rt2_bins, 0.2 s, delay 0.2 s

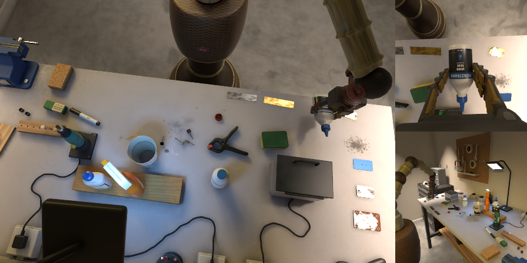R 552 487 106, -15 0 -99, -1 100 0, 64. Camera 1000 92 988, -33 -5 -94, -14 99 0

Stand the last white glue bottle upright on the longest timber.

0 141 100 142 114 116 113 144
